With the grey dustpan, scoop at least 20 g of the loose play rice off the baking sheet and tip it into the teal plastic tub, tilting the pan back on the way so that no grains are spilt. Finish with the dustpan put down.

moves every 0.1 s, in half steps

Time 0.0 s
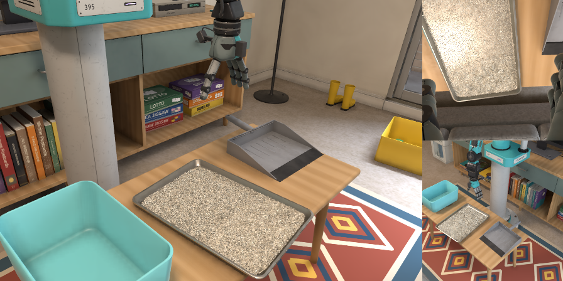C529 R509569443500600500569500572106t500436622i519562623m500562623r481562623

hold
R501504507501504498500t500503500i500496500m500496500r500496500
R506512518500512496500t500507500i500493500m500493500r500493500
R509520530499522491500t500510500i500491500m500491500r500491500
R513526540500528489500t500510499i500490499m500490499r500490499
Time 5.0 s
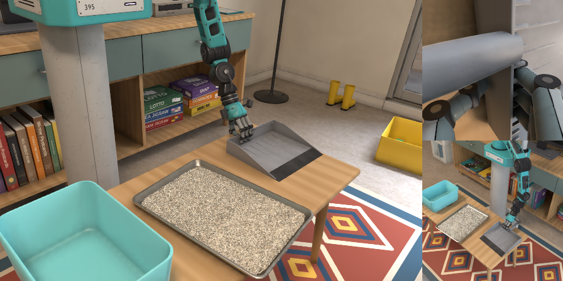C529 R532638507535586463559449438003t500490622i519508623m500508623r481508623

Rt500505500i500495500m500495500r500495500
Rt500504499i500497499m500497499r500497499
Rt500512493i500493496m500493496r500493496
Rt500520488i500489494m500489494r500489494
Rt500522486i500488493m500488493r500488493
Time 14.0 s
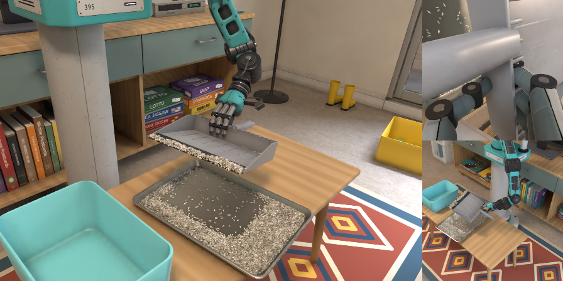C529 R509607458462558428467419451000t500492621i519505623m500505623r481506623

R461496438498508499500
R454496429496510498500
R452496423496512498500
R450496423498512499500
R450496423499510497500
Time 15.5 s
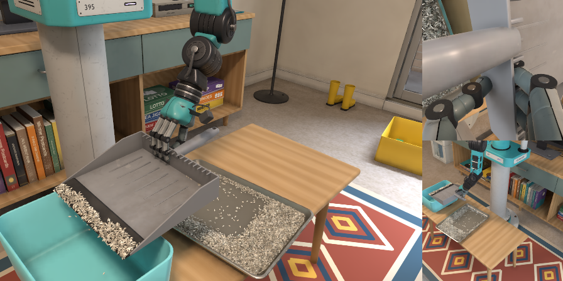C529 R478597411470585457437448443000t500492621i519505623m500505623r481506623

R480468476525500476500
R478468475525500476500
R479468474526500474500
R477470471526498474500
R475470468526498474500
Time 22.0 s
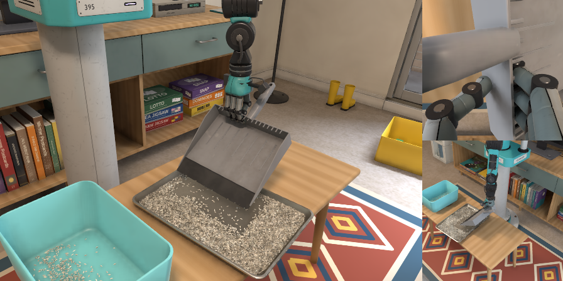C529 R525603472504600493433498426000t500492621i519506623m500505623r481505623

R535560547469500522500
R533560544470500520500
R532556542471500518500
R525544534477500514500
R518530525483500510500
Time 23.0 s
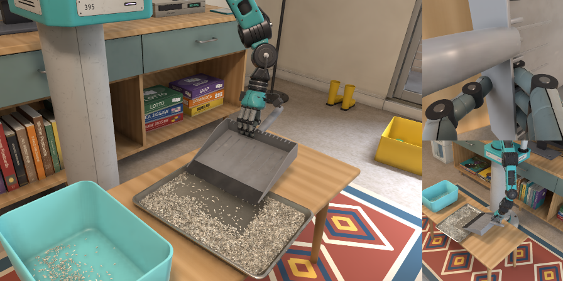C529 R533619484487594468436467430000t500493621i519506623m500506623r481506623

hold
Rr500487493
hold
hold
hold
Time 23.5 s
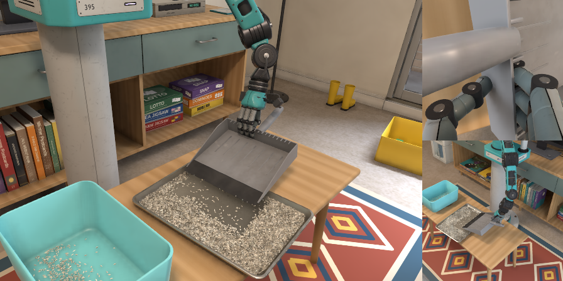C529 R533619484486594467436466430000t500493621i519506623m500506623r481505623

hold
R500498500
R496508494
R488530482497498503500
R477546467494496504500
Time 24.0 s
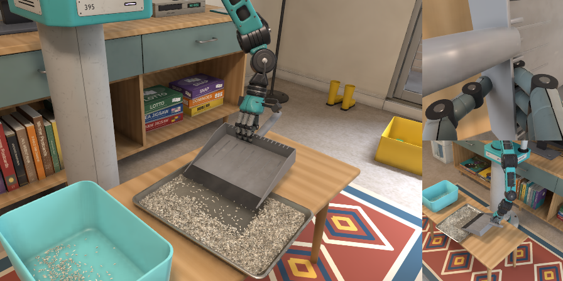C529 R532624481485593466438465430000t500493621i519506623m500506623r481505623

R467548449491500505500
R459538437491502505500
R451526430491502505500
R451516432492502503500
R454512435494502504500
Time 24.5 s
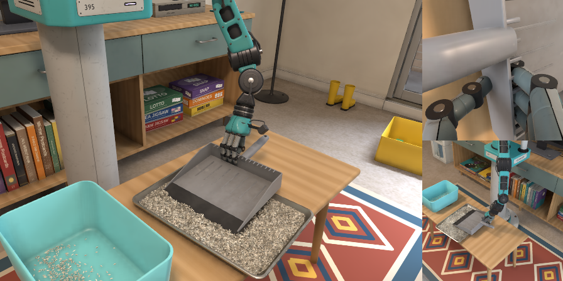C529 R519632463481590461438458434000t500493621i519505623m500505623r481506623

R462510445493502506500
R473510465488502508500
R485508483482500512500
R496504494477498519500
R496484505474498520500
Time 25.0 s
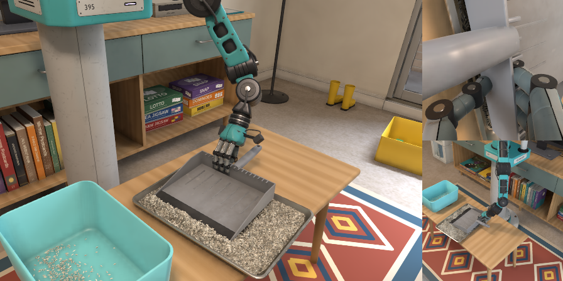C529 R514634456470580448445442441000t500492621i519505623m500506623r481506623

R496448516474496520500
R498420521475494518500
R498406521475492518500
R497406518476492516500
R493420517479494513500
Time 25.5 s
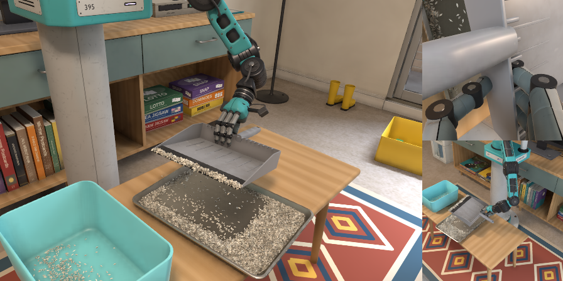C529 R514612461463563431458423452000t500492621i519505623m500506623r481506623

R493444512483496510500t500517492i500485491m500486493r500485492
R496472505
hold
hold
hold
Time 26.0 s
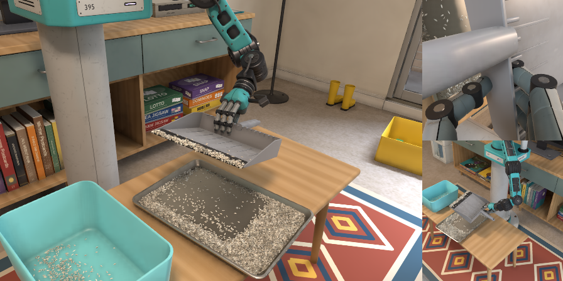C529 R513607462462558428461419455000t500492621i519505623m500506623r481506623

hold
hold
R496498498
hold
hold
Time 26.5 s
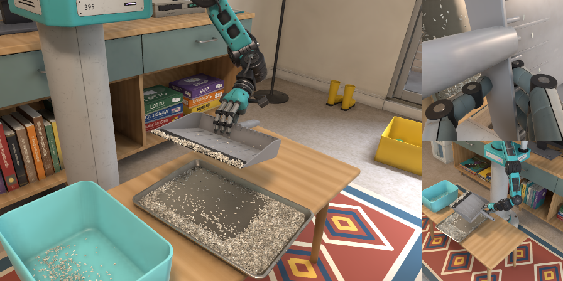C529 R513607462462558428461419456000t500492621i519505623m500506623r481506623

hold
Rt500521487i500488494m500488494r500487494
hold
hold
hold
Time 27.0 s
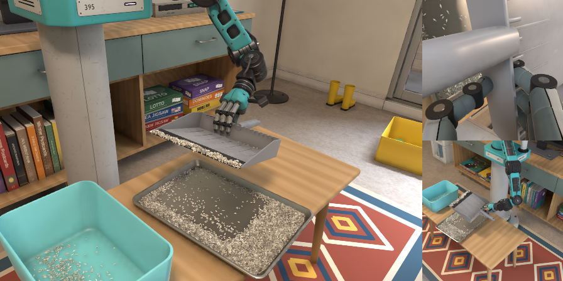C529 R513607462462558428461419456000t500493620i519506623m500506623r481506623

hold
hold
hold
hold
hold
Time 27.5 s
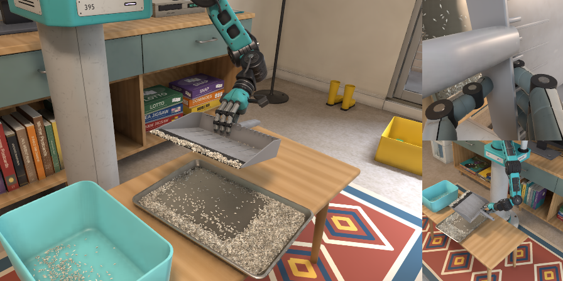C529 R513607462462558428461419456000t500493620i519506623m500506623r481506623

hold
R490498487
R479498472498502499500
R469498455498506499500
R460498440500506500500
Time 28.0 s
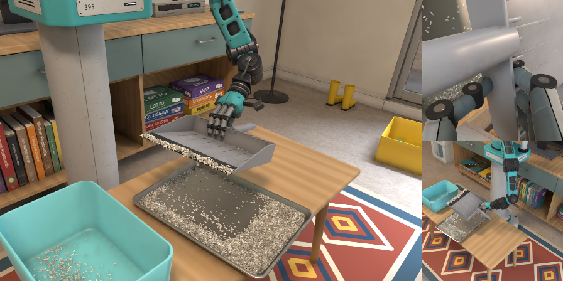C529 R508607454460558429460419457000t500493620i519506623m500506623r481506623

R455498431500508500500
R452498428498508499500
R451496425498508499500
R451496425498508499500
R453498426498508499500
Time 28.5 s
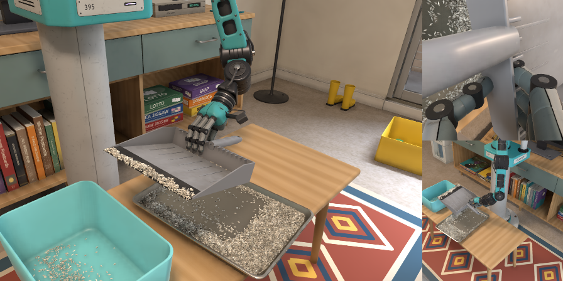C529 R494606433455558432456420460000t500493620i519506623m500506623r481506623

R453496426500508500500
R454488429504508495500
R458482435511508489500
R471474455518504482500
R485468479523502477500
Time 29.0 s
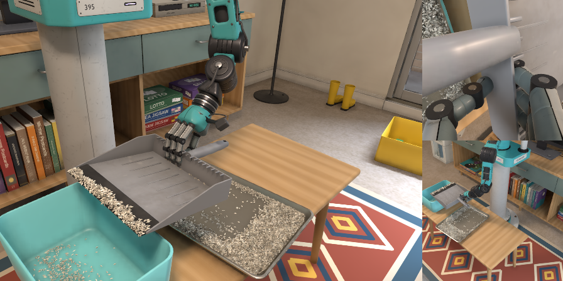C529 R484602417459571442445430453000t500493620i519506623m500506623r481506623

R491464490523500475500
R489464489525500476500
R486464486525500478500
R485464483525500476500
R483464480525500476500
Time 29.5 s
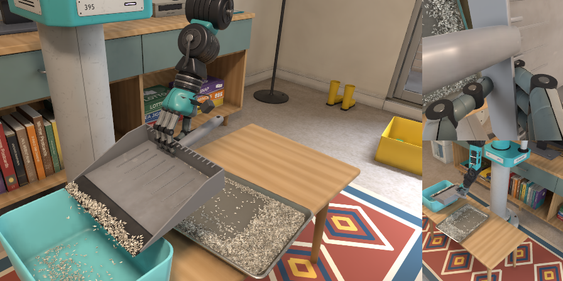C529 R481593414478590463432459439000t500494620i519506623m500506623r481506623

R481464477523500475500
R480464476523498475500
R479466474523498475500
R477468471525500476500
R475470468525500476500
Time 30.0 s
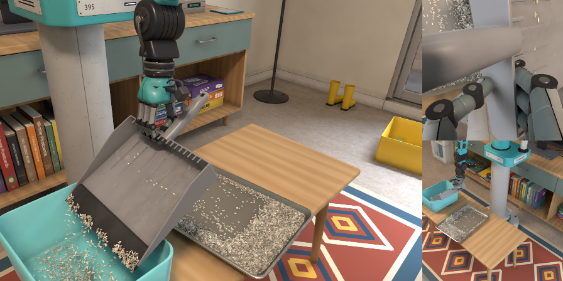C529 R475584407501599486426491433000t500494620i519507624m500506623r481506623

R469472465525498476500
R466474462525498476500
R468474458526498474500t500519489i500485492m500486493
R466476457526498474500
R465476459525500476500
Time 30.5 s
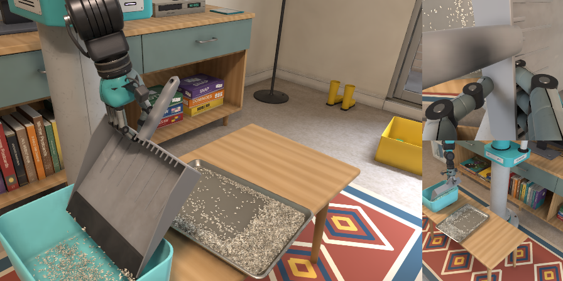C529 R466577396525596511430526434000t500494620i519507624m500506623r481505623

R467476460525500476500
R468476458526498474500
R465478459526498474500
R468480463523500477500
R473480467519500480500
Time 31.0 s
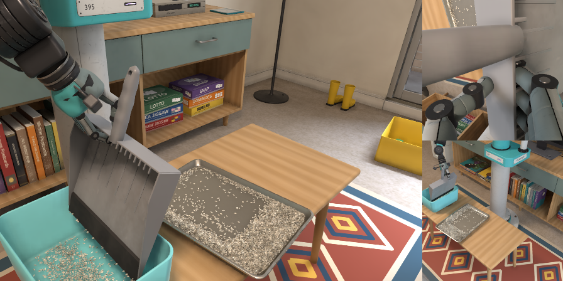C529 R458570386545583532439555443000t500494620i519507624m500506623r481505623

R479484474516498483500
R484490482511498489500
R492496492505500493500i500484491r500489495
hold
hold
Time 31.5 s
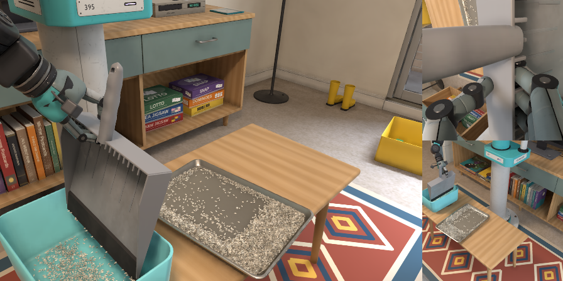C529 R455568383551577539444564447000t500494620i519507624m500506623r481505623

hold
R500498500500500500500
hold
hold
hold
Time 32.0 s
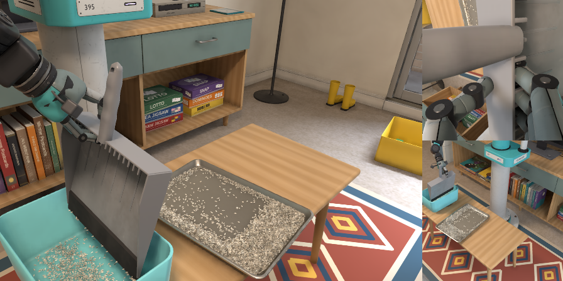C529 R455568383551577539444564447000t500494620i519507624m500506623r481505623

hold
hold
hold
hold
hold
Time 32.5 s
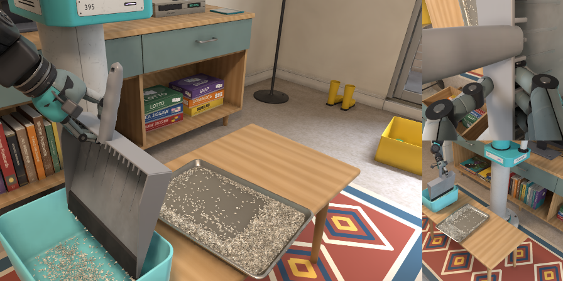C529 R455568383551577539444564447000t500494620i519507624m500506623r481505623

hold
R504480506498500499500
R510460517494500498500
R516438528490498498500i500482490r500490495
R522424540490498498500
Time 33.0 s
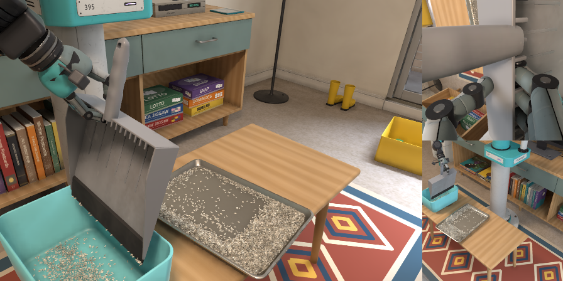C529 R458558388551578535445562443000t500494620i519507624m500506623r481505623

R536434554493498497500
R549456564494496498500
R558488570496492498500
R560518569498492499500
R553550559500494500500
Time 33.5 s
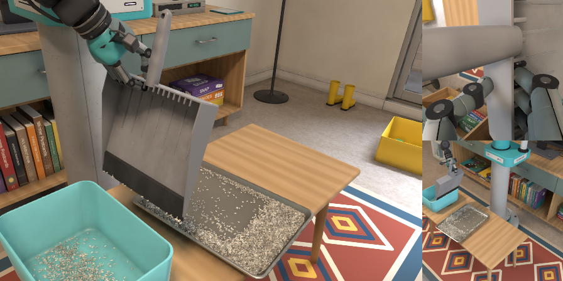C529 R472554406551579535449560439000t500494620i519507623m500506623r481505623

R543570548500496500500
R537580541500496500500
R536582539500496500500
R533580535
R529574534498498499500
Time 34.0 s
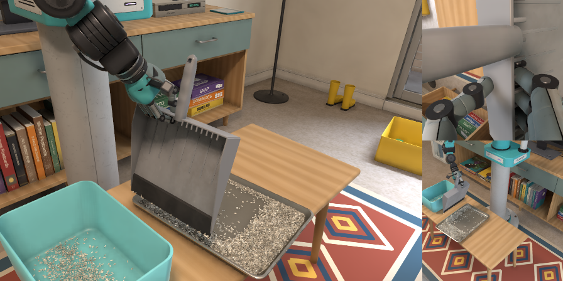C529 R482576417549578538451561438000t500494620i519507623m500506623r481505623

R524566530498498499500
R520556526
R520548526
R524540530
R529532538
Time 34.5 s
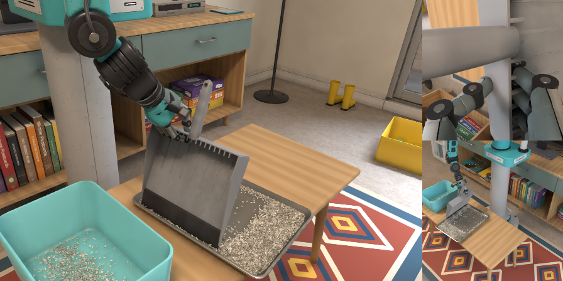C529 R489591425549578538452561437000t500494620i519507623m500506623r481505623

R533524544
R537510550
R540494554497498501500
R541474556495496502500
R543456559492494503500
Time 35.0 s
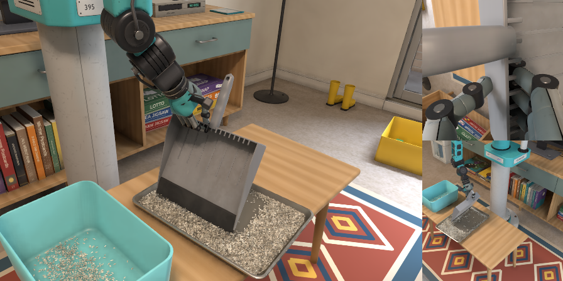C529 R500589440547580537452558434000t500493620i519506623m500506623r481505623

R540444560491492507500
R537438557490490509500
R529448545491492505500
R519464532492494503500
R508482516
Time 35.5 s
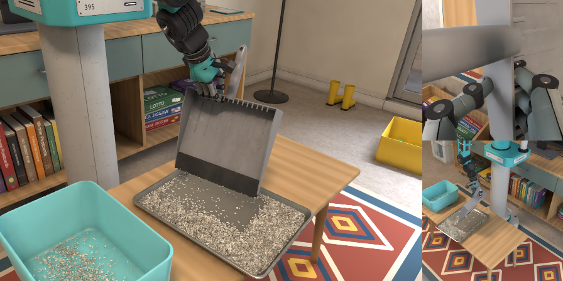C529 R508577452540585533454550427000t500494620i519507623m500506623r481505623

R503494503
hold
hold
hold
R500498500
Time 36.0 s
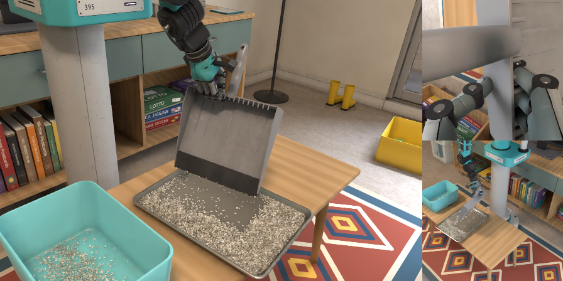C529 R508577452540585533454550427000t500494620i519507623m500506623r481505623

R502498501
hold
hold
hold
Rm500487494r500491496
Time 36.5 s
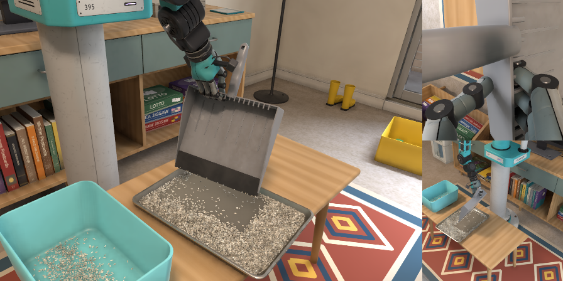C529 R508577452540585533454550427000t500494620i519507623m500506623r481505623

hold
hold
hold
hold
hold
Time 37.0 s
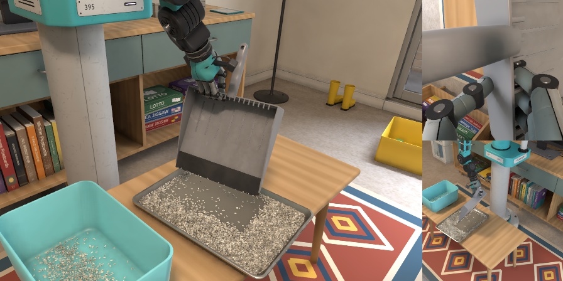C529 R508577452540585533454550427000t500494620i519507623m500506623r481505623

hold
hold
hold
R502500501
R505506509494496500500
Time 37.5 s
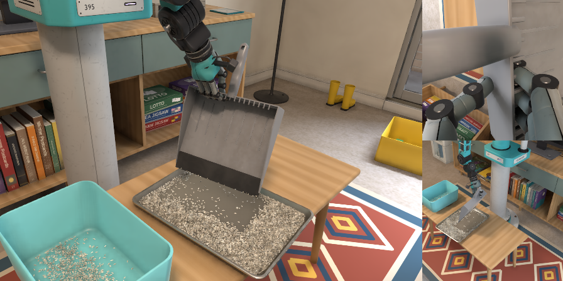C529 R509577453540585533454550427000t500494620i519507623m500506623r481505623

R508512518487490499500
R511520531481482499500
R516528539477478499500
R519530543474478500500
R519530543472476499500
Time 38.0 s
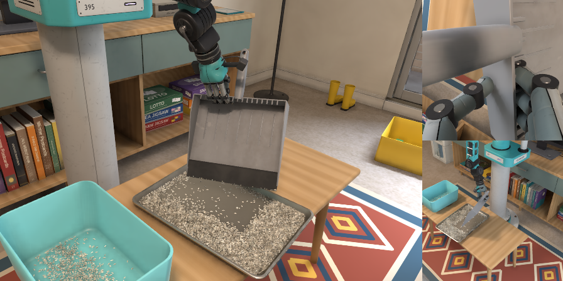C529 R513584462536591523469534411000t500494620i519507623m500506623r481505623

R516530544472476499500
R516530544473476497500
R518532544473476497500
R519532543474476500500
R519530543474476500500
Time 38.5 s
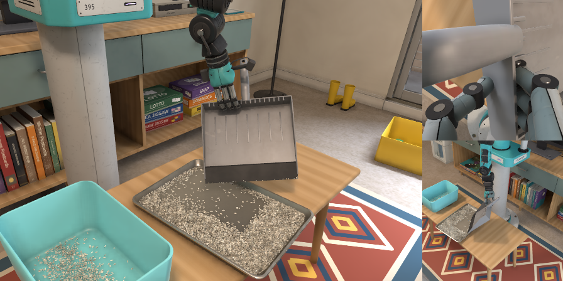C529 R518593474533594508492511401000t500494620i519507623m500506623r481505623

R516530544473476497500
R518532544473476497500t500518490i500482490m500486493
R518532544472476499500
R518530544473476497500
R516532544473476497500
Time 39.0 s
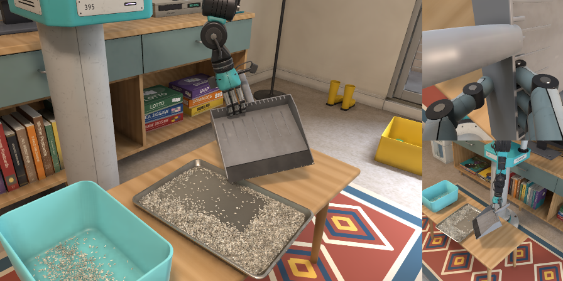C529 R523603486534594492515486402000t500494620i519507623m500506623r481505623

R517534542473476497500
R517536542473476497500
R515542541473476497500
R514548538473476497500
R513556536473478497500
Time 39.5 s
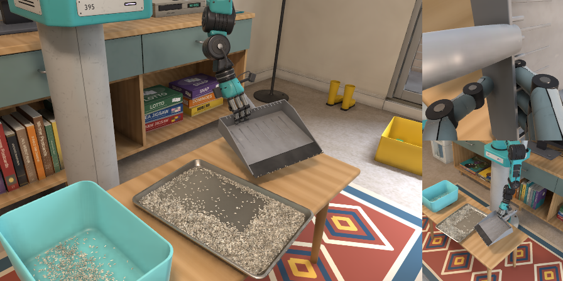C529 R527615497539590478537463415000t500494620i519507623m500506623r481506623

R514562534473478497500
R512566533473476497500
R511564531475476498500
R508556523481482499500
R505548515488490497500r500489495
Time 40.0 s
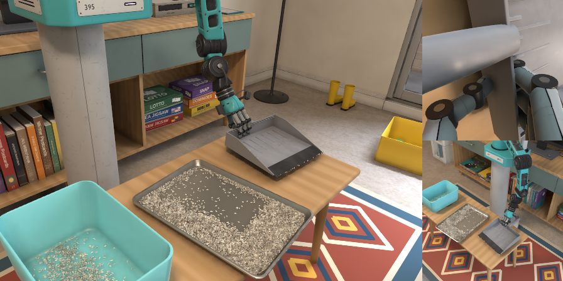C529 R530632505544584467551447433000t500494620i519506623m500506623r481506624

R501540507494496498500
R498534504498498499500
R500520500
hold
hold
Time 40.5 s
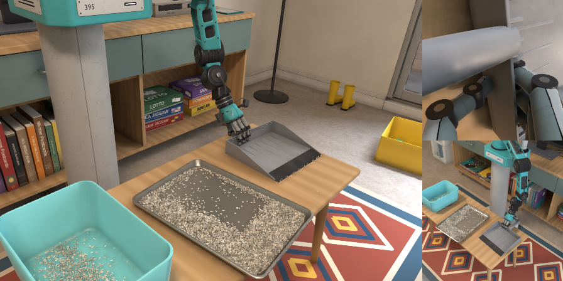C529 R531638506545583467552445434000t500494620i519506623m500506623r481506624

hold
hold
hold
hold
hold
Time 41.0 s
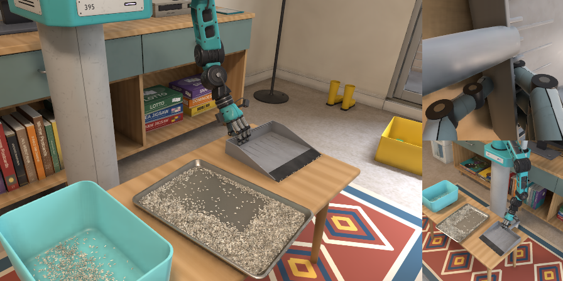C529 R531638506545583467552445434000t500494620i519506623m500506623r481506624

hold
hold
Rt500517491i500484491r500488494
hold
hold
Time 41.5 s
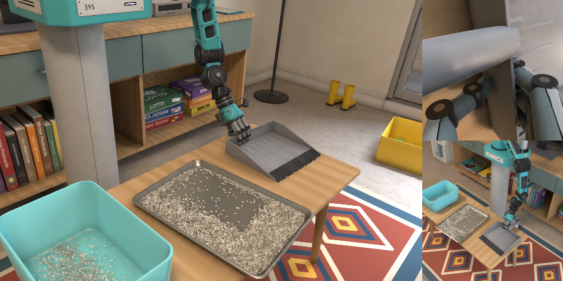C529 R531638506545583467552445434000t500494620i519506623m500506623r481506624

hold
Rt500516492i500485493m500487494r500489495
Rt500507497i500493497m500494498r500495498
R500500500t500499500i500501500m500501500r500501500
hold
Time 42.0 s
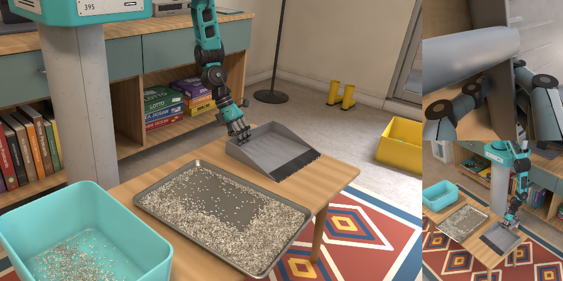C529 R531638506545583467552445434000t500492620i519507624m500508624r481508624

hold
Rt500499499i500500499m500500499r500500499
Rt500498499i500501499m500502499r500502499
Rt500494500i500507499m500507499r500507499
Rt500488501i500511499m500511499r500511499
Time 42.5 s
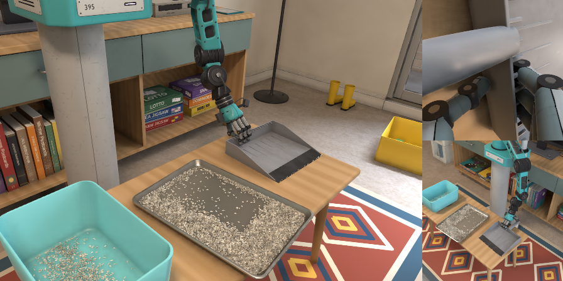C529 R531638506545583467552445435008t500489620i519511623m500512623r481512623

Ri500509500m500508500r500508500
Rt500494501
Rt500498501i500501501
Rt500498501
R500488500
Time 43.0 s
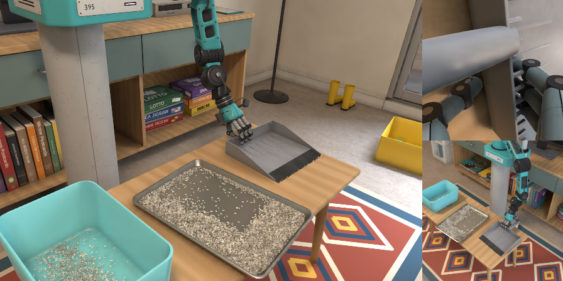C529 R531638506545583467552445435021t500482621i519518623m500518623r481518623

R500470500
R500450500
R499432502i500501500m500501500r500501500
R496422505t500498500i500502500m500502500r500502500
R492418508t500499500i500501500m500501500r500501500
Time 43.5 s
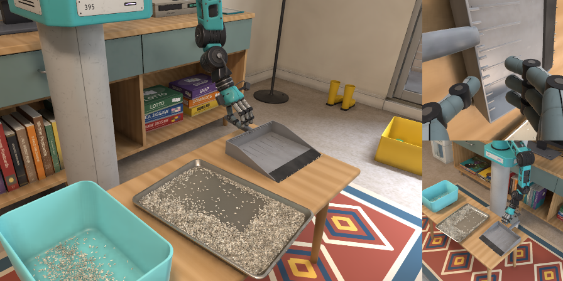C529 R530621506545583467552445435024t500480622i519519623m500519623r481519623

R489420511t500496500i500504500m500504500r500504500
R488424512t500499500i500501500m500501500r500501500
R491436511t500496500i500504500m500504500r500504500
R492454508
R496474505
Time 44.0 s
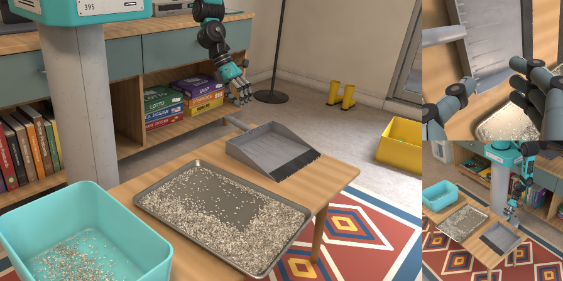C529 R527603509545583467552445434032t500476622i519523623m500523623r481523623

hold
hold
hold
hold
hold
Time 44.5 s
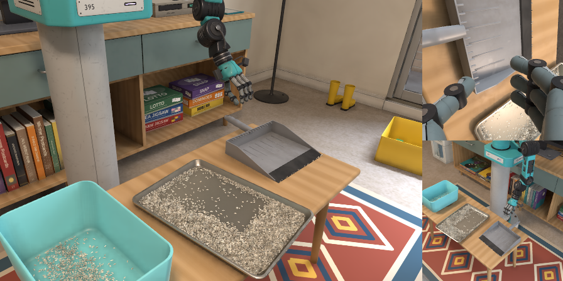C529 R527603509545583467552445435033t500475622i519523623m500524623r481524623

hold
hold
hold
hold
hold
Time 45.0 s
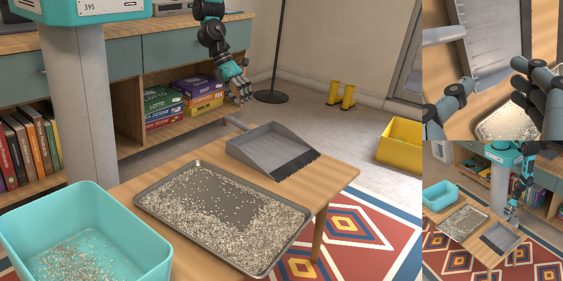C529 R527603509545583467552445435034t500475622i519523623m500524623r481524623

hold
hold
hold
hold
hold
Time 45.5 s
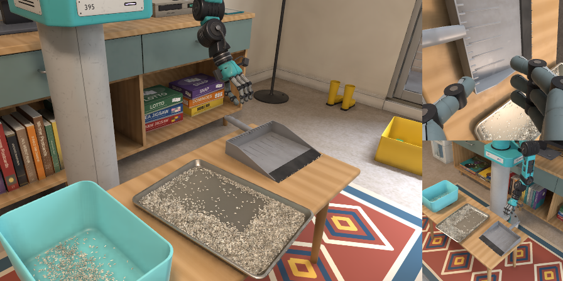C529 R527603509545583467552445435034t500475622i519523623m500524623r481524623

done
